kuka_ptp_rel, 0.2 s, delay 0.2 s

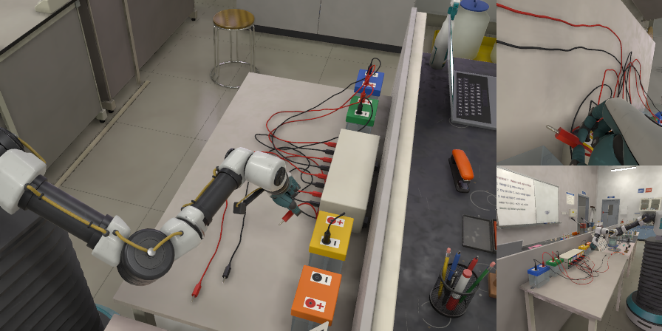R joints 12 58 88 54 -65 -69, 474 -606 107, 23 -62 -75, 60 70 -40, 0, tips 17 36 106, 19 54 107, 7 45 63, -10 43 56, -22 42 51. Torso joints 333. Base. Camera -303 -917 1019, 64 37 -67, 51 -86 0

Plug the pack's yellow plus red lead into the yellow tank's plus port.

PTP_REL {A1 0.61, A2 -1.69, A3 0.11, A4 -8.91, A5 2.42, A6 7.02}
